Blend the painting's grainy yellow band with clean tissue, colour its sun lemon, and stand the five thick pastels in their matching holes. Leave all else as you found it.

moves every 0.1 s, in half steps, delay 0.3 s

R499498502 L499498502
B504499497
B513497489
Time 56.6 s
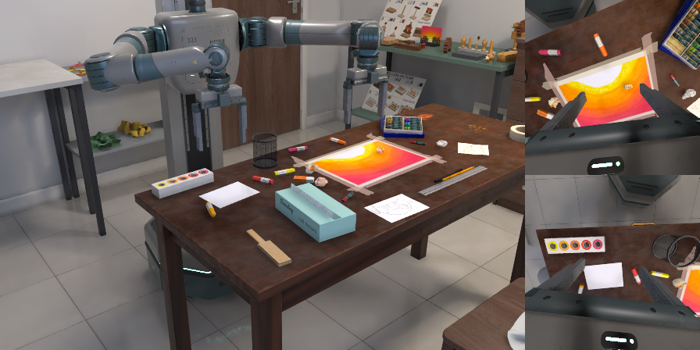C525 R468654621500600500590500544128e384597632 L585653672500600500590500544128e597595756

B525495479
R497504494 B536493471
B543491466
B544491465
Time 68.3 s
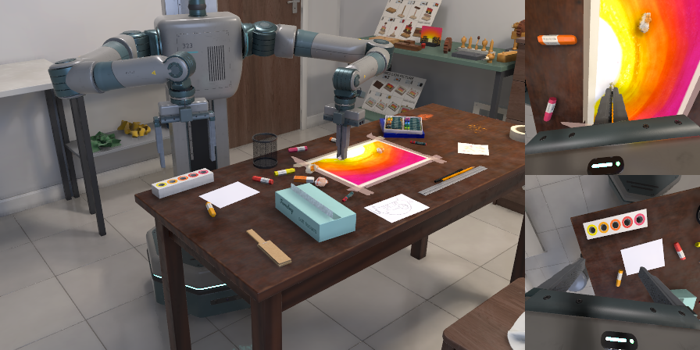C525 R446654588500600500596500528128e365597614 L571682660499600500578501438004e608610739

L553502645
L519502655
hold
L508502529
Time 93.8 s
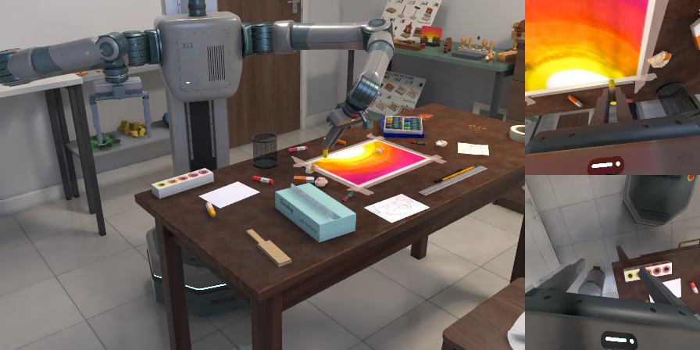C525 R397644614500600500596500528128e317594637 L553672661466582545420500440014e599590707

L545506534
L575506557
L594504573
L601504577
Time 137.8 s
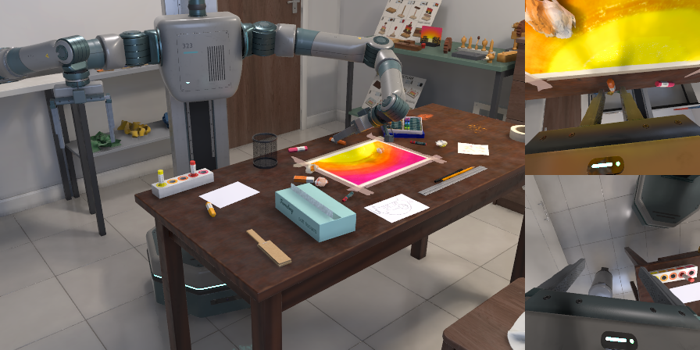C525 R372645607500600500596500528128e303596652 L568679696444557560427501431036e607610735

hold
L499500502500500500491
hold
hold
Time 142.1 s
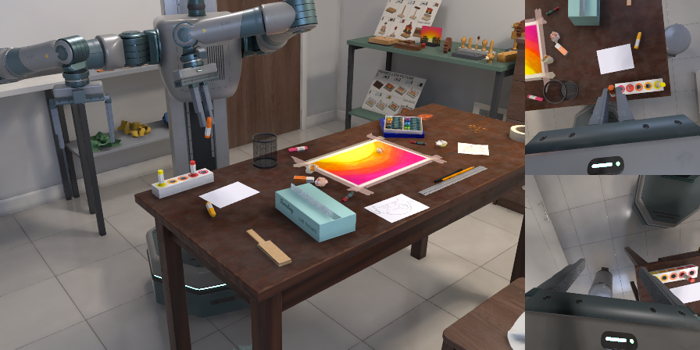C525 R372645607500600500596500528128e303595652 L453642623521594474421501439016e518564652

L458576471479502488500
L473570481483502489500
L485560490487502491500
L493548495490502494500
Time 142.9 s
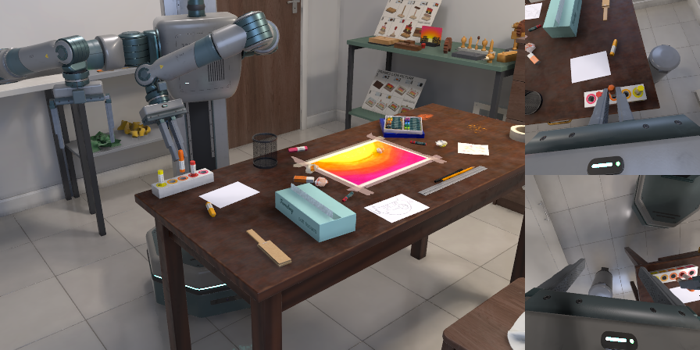C525 R372645606500600500596500528128e303596652 L437663613534582454419500441016e493575648

hold
hold
hold
L503498503
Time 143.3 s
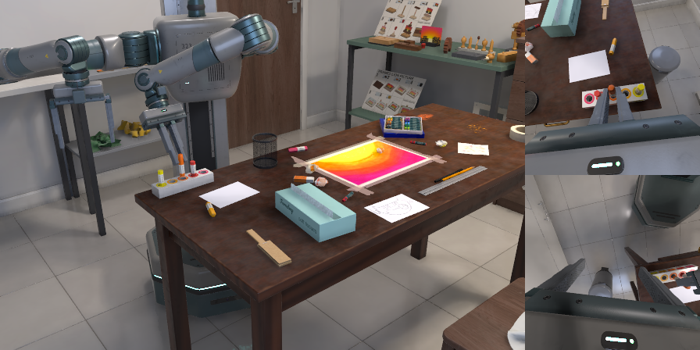C525 R372645607500600500596500528128e303596652 L437664613534582454419500441016e492576648

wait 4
L503502503
L503506503
L504512501
L502512501
L501514503
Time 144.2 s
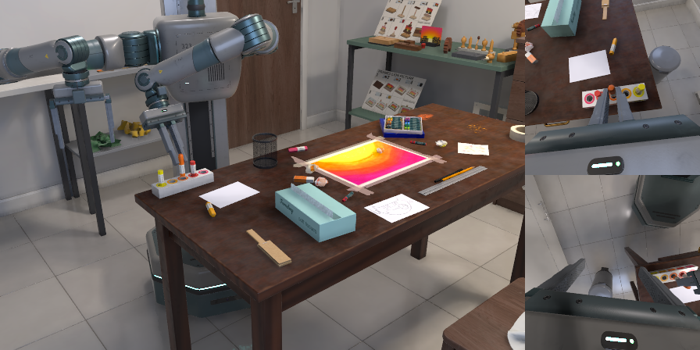C525 R372645607500600500596500528128e303596652 L437664613534582454419500441016e492576648

L501514503
L501514503
L501514503
L501514503
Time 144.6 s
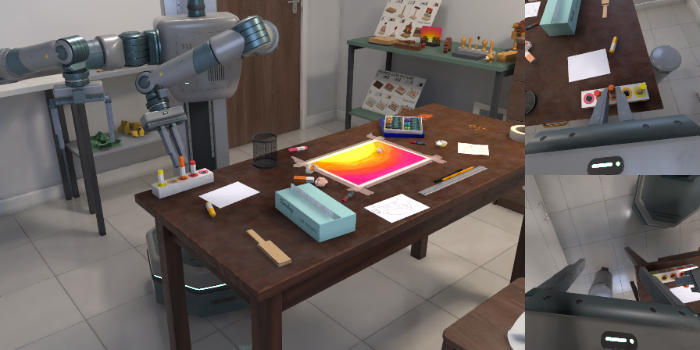C525 R372645606500600500596500528128e303596652 L437667613534582454419500441016e492578647

L501514503
L501514503
L501514503
L501512503
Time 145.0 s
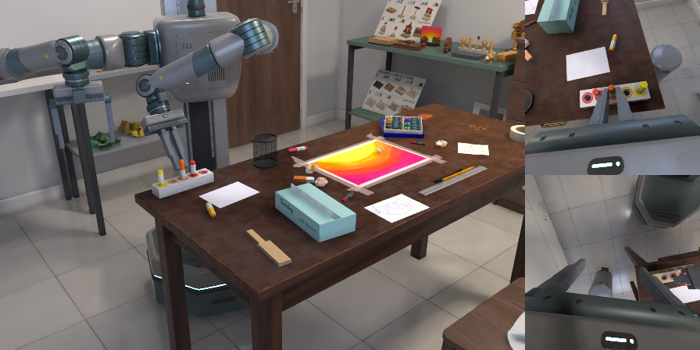C525 R372645606500600500596500528128e303596652 L437669613534582454419500441016e492579647

L501512503
L501514503
L501512503
L501498503
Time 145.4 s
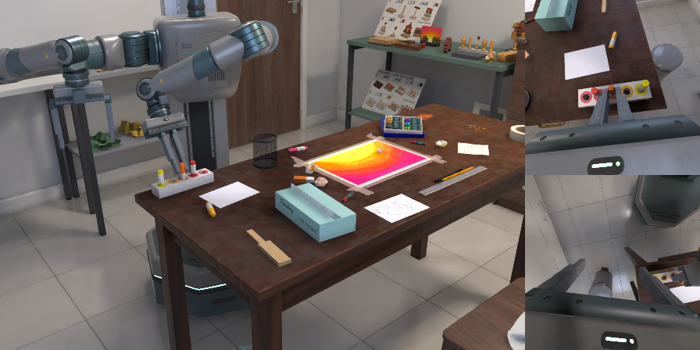C525 R372645606500600500596500528128e303596652 L437672613534582454419500441016e491581647

hold
hold
hold
hold
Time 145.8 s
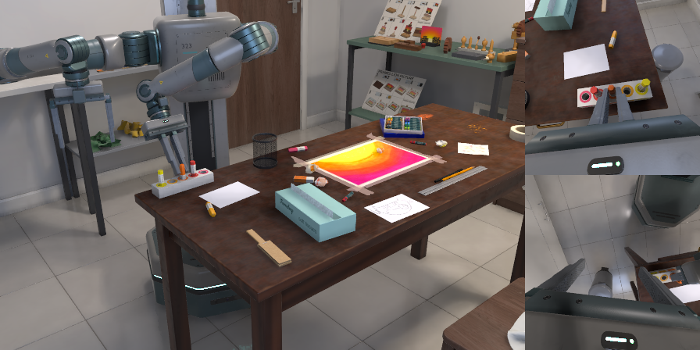C525 R372645607500600500596500528128e303596652 L437673613535581453419500441016e491581647

hold
L501498503500500500510
L501498503500500500507
hold
L494488510
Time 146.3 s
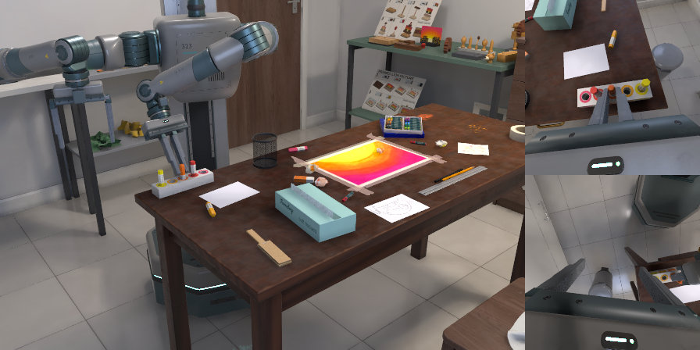C525 R372645607500600500596500528128e303596652 L437673613534582454419500441019e491581647

L484472526
L485446522498504499500
L497422501494510498500
L523420462493516495500
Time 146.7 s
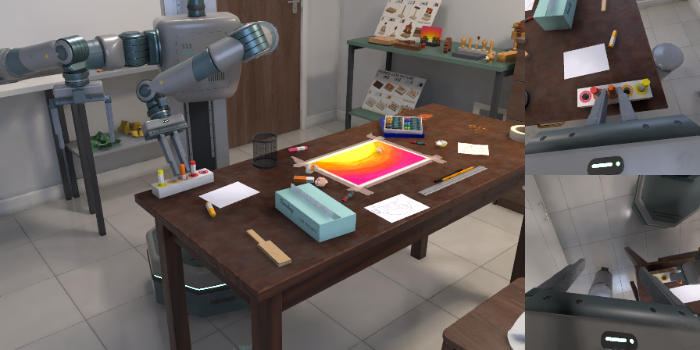C525 R372645606500600500596500528128e303596652 L437672613534582454419500441023e490581647

L547434424491520495513
L563458398491522495500
L573480382491524495500
L577496379489524496500e573498500
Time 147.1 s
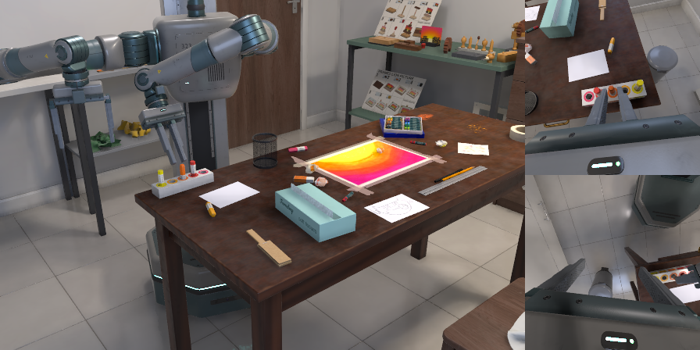C525 R372645607500600500596500528128e303596652 L437661612533580450416500445023e494573648

L577510379489524496500
L573522389489522496500
L567534399491520496500
L556542416491518496500
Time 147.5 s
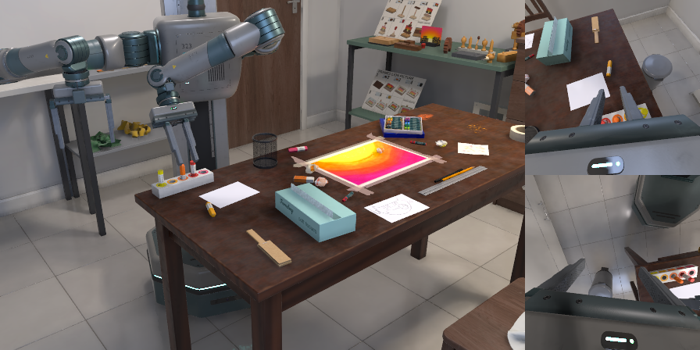C525 R372645606500600500596500528128e303596652 L448658593528577442410500456036e506572648

L543550433492516499500
L531552452492514499500
L520550471494512500500
L512540485
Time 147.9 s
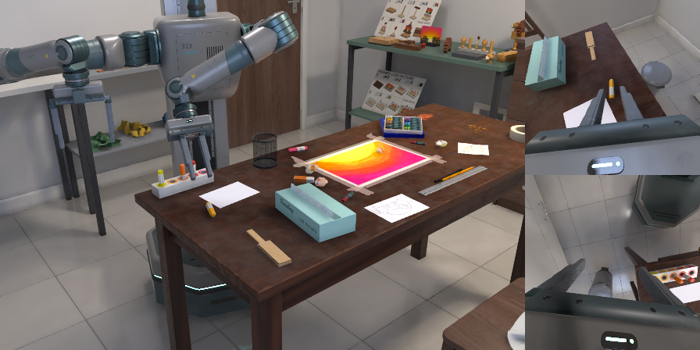C525 R372645606500600500596500528128e303596652 L458664577523573436406501466036e514577648

hold
L504510500498502499500
L502500501
hold
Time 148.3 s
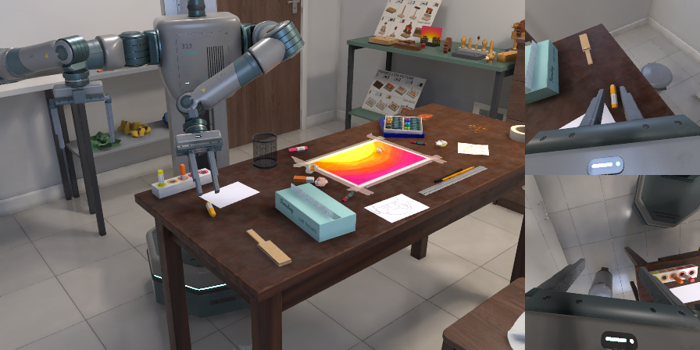C525 R372645606500600500596500528128e303596652 L461672572519571433404500472036e517583647

hold
L499518502
L499536502
L501546503
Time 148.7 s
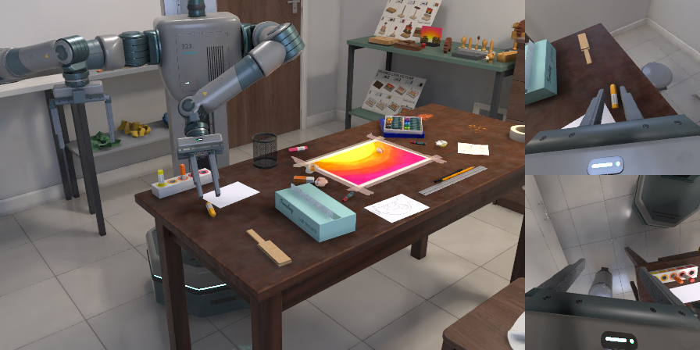C525 R372645607500600500596500528128e303596652 L461673572519571432404500473036e517583647

L501540503
L501528503
L501518503
hold
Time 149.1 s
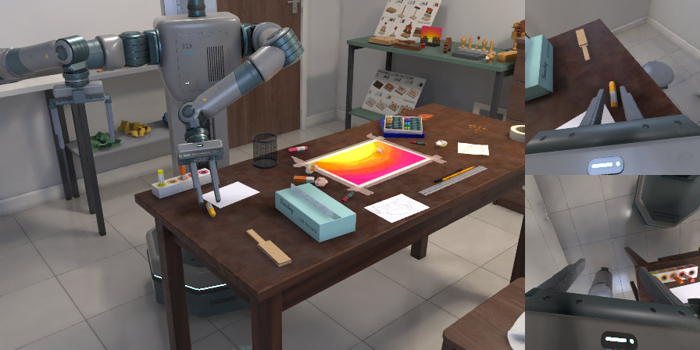C525 R372645606500600500596500528128e303596652 L461679572519571432404500473036e516588646

hold
L499500502
L499498502500500500491
hold
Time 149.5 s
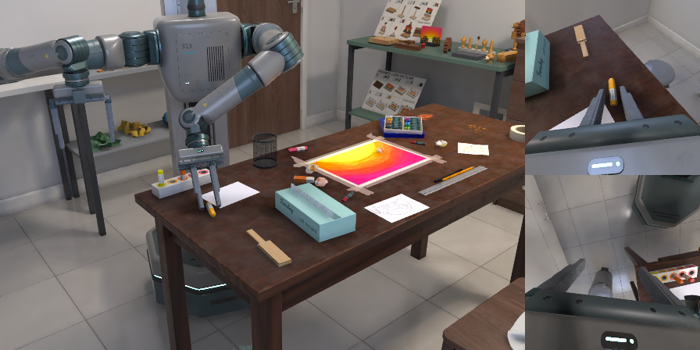C525 R372645607500600500596500528128e303596652 L461681572519571432404500473036e516590646

L501498503
hold
L501498503500500500482
hold
hold
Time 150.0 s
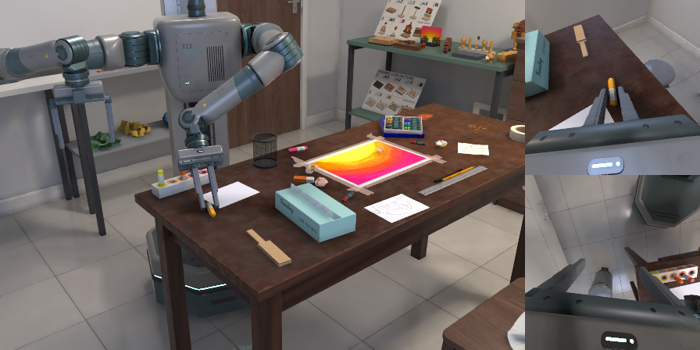C525 R372645606500600500596500528128e303596652 L461681572519571432404500473027e516590646

hold
L501494503502500501500
L500478504513496505500
L496460509529490509500
L490446515540486513500
L482442523546484515500
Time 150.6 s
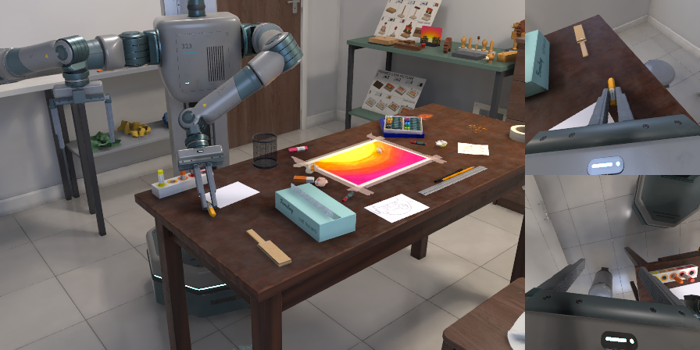C525 R372645606500600500596500528128e303596652 L461681572519571433404500473016e516589646

L476446529545484517500
L472448534544484519500e483484500
L469452537546484520500e478490500
L467454541545484522500
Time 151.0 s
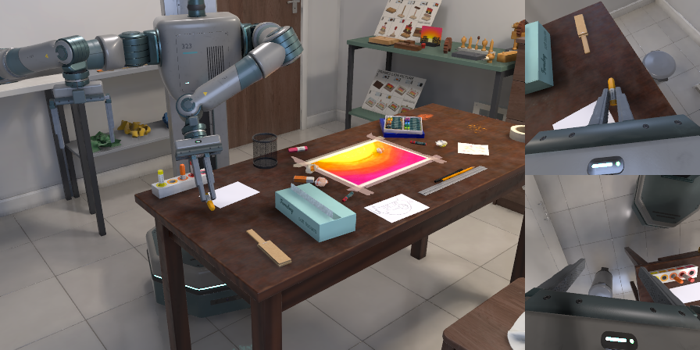C525 R372645607500600500596500528128e303596652 L459674574519585450406501465016e515583647

L464458542545484522500
L466462545544484524500
L463464546543484523500
L462466548542484525500
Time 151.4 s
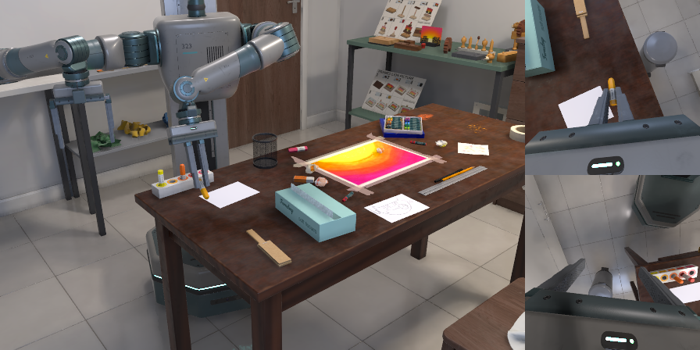C525 R372645607500600500596500528128e303596652 L454665580511597477410500456016e512582647

L460468549542484525500
L462472550541484527500
L461476551541484527500
L459480551540484528500
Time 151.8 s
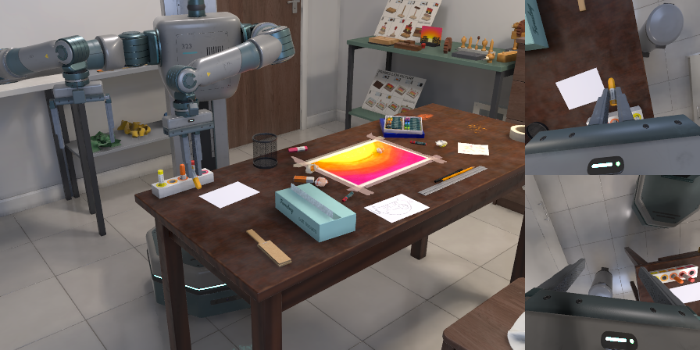C525 R372645606500600500596500528128e303596652 L448661586501600498414500449016e509585646

L458484553540484528500e482536497
L458488554540484530500
L456494554540484530500
L458502553539484532500
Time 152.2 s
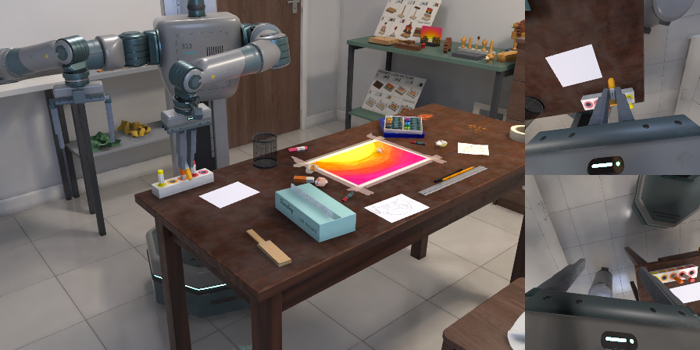C525 R372645606500600500596500528128e303596652 L442657594486597520419500442016e507590645

L460516549536484533500
L466528543535484533500
L477534532530486529500
L486534520525488525500
